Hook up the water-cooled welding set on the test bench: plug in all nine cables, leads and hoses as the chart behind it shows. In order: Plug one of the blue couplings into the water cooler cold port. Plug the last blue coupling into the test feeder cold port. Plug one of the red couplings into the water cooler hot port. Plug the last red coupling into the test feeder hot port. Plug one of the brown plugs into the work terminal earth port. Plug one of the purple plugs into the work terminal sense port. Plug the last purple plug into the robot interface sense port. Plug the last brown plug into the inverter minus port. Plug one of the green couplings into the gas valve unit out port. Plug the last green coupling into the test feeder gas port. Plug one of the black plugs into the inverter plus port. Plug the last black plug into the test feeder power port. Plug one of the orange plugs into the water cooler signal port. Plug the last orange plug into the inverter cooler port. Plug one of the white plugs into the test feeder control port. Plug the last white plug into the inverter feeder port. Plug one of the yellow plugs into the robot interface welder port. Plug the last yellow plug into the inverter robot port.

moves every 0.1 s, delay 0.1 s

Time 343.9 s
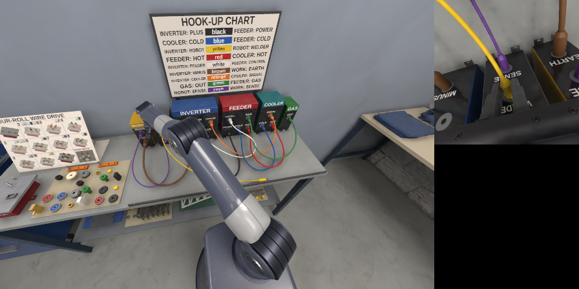C548 R423646404493591540402501482018e484574322 E492548

R501499497
hold
hold
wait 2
R501499498500500500510
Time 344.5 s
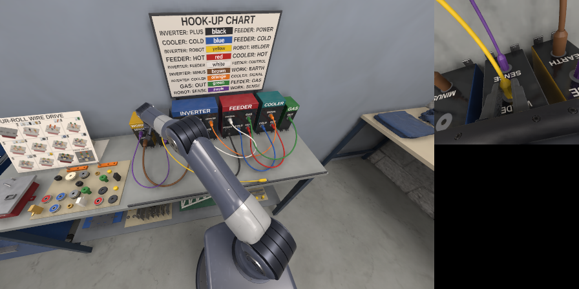C548 R424646403492591542402500482018e485571320 E492548

R501499498500500500509
hold
hold
R505489492500500500503
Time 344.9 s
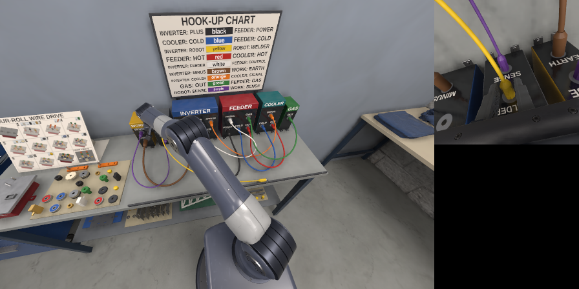C548 R424646403492591542402500482027e485571320 E492548

R510473480
R520467474500503500500
R532478477498509499500
R543490480497513498500
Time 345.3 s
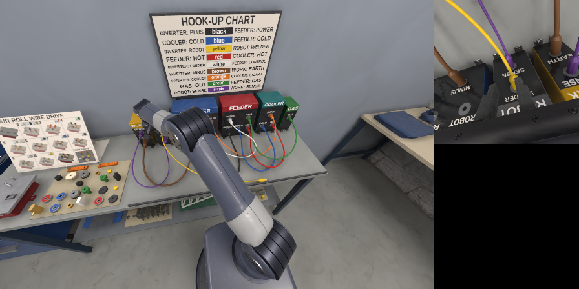C548 R430636395494591542401500485030e489561314 E492548

R549498481498512498500
R547500482498511498500
R542502485498513497500
R537503487497515497500
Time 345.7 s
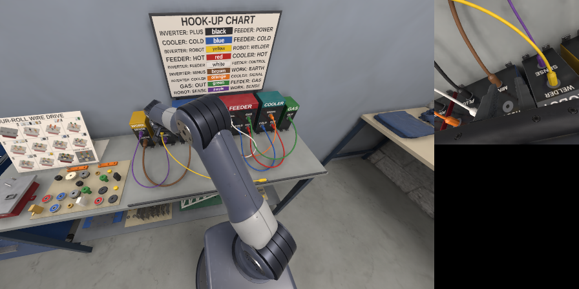C548 R449635388504592539400503504030e498549308 E492548

R536504486497516497500
R541504485497517497500
R547505482497518497500
R552505480497518497500
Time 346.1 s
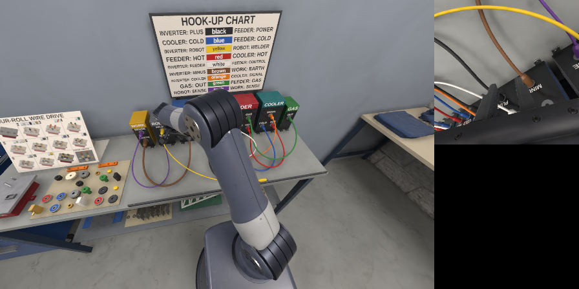C548 R466638382516593533404507528030e503545306 E492548

R553506480497517497500
R552506480497517498497
R552506479497517497500
R552505479497517497500
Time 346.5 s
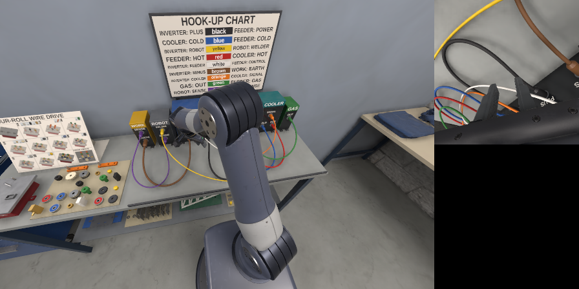C548 R488641373527593523415512551027e511540303 E492548

R552505479497517497500
R551506480497517497500
R551506480497517497500
R551506480497517497500
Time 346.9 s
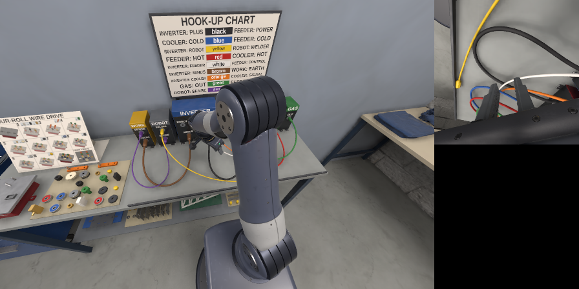C548 R510644365535593511431518570027e519536301 E492548

R552506479497518497500
R548505480497517497500
R543504481497517497500
R538504483497517497500
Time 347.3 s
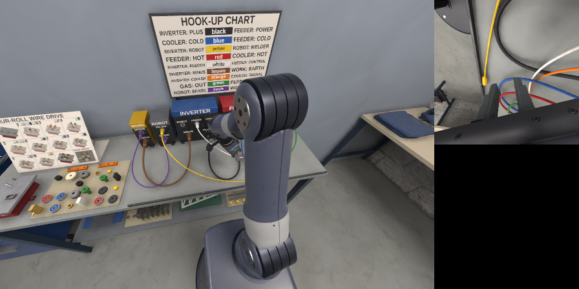C548 R532646356540592497453523585027e526534300 E492548

R530505486497517497500
R530509487498515497500
R537515485498511498500
R540524484498511498500
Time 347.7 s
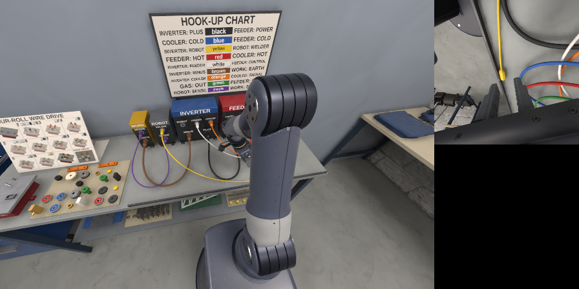C548 R546650350541590484475528593027e532535303 E492548

R536533485498513498500
R525530489499511498500
R511515494
hold
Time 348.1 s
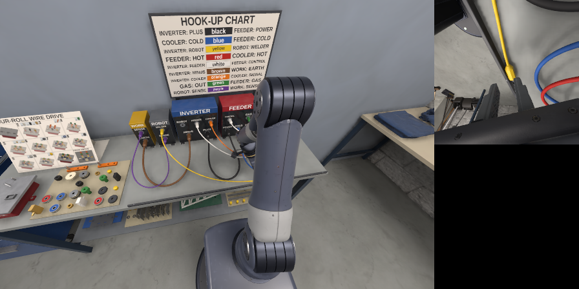C548 R559662345540588475491531595027e537540312 E492548

R500499500500500500500
R500499500
hold
hold
hold
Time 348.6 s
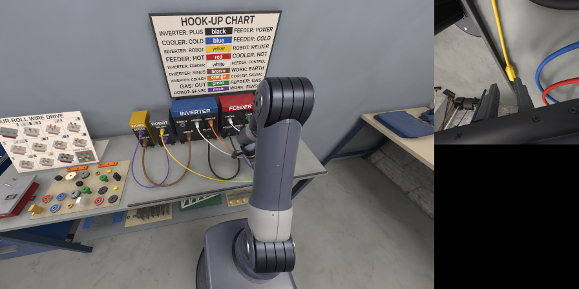C548 R559662345540588475491531595027e538540313 E492548

R500500500
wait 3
R510510498498499500500
R519521496497499500500
R517526497
R509523498499500500500
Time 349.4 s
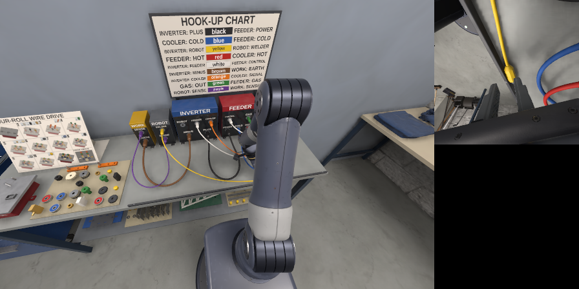C548 R563667344540588473490533594027e540543317 E492548

R503517498
R501512499
R500506499
hold
